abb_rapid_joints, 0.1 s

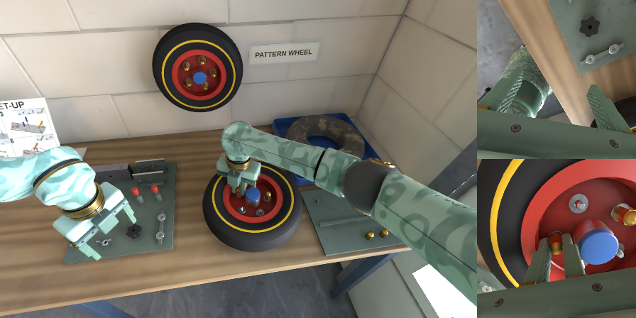R joints 60 10 -73 61 88 -100 108, 514 -74 101, 0 0 -100, -49 -87 0, 17. L joints 95 50 -117 118 -123 79 98, 375 227 186, -1 0 -100, 77 -64 0, 87. Torso joints 458. Base. Head -9 47. Camera 111 -11 675, 67 -10 -73, -15 -99 0
T_ROB_R: MoveAbsJ [60.1,10.0,-72.9,60.9,87.6,-100.2,108.3], vmax, fine, tool0;
T_ROB_R: g_MoveTo 16.5;
T_ROB_L: MoveAbsJ [94.8,49.9,-117.3,117.8,-123.3,78.8,97.9], vmax, fine, tool0;
T_ROB_L: g_MoveTo 86.6;
Set_torso [458.3];
Set_base [0.0,0.0,0.0];
Set_head [-8.6,47.1];

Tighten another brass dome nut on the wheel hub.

T_ROB_R: MoveAbsJ [59.6,10.2,-72.4,61.7,87.4,-100.9,137.2], vmax, fine, tool0;
T_ROB_R: g_MoveTo 11.5;
T_ROB_L: MoveAbsJ [94.8,50.0,-117.4,118.0,-123.4,78.9,98.0], vmax, fine, tool0;
Set_base [0.1,0.0,0.0];
Set_head [-8.8,47.0];
